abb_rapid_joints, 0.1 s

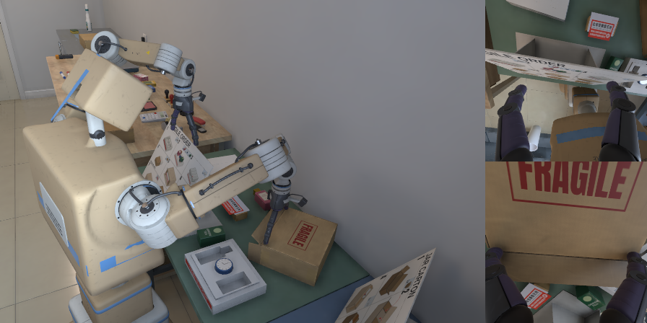R joints 115 16 -129 75 -64 29 -57, 481 -245 900, 0 0 -100, -91 -42 0, 126, tips 0 -100 128, 0 100 130. L joints 149 6 -118 88 -75 57 -105, 364 131 1127, 0 0 -100, 0 -100 0, 126, tips 0 75 146, 0 -74 147. Torso joints 454. Base. Camera -251 -855 1684, 59 64 -50, 76 -65 5
T_ROB_R: MoveAbsJ [114.8,16.2,-129.3,75.3,-63.9,29.0,-56.6], vmax, fine, tool0;
T_ROB_R: g_MoveTo 126.1;
T_ROB_R: Set_thumb [0.0,-100.2,128.1];
T_ROB_R: Set_index [0.0,99.8,130.2];
T_ROB_L: MoveAbsJ [149.2,6.0,-117.7,87.8,-74.7,57.3,-104.7], vmax, fine, tool0;
T_ROB_L: g_MoveTo 126.1;
T_ROB_L: Set_thumb [0.0,74.6,146.0];
T_ROB_L: Set_index [0.0,-74.0,146.6];
Set_torso [454.2];
Set_base [0.0,0.0,0.0];

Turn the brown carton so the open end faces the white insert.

T_ROB_R: MoveAbsJ [114.5,18.9,-126.7,79.2,-65.5,26.0,-69.1], vmax, fine, tool0;
T_ROB_R: g_MoveTo 125.8;
T_ROB_R: Set_thumb [0.0,-99.1,129.2];
T_ROB_R: Set_index [0.0,100.8,129.2];
T_ROB_L: MoveAbsJ [149.2,5.9,-117.7,87.8,-74.7,57.3,-104.8], vmax, fine, tool0;
Set_base [0.2,-0.2,0.0];
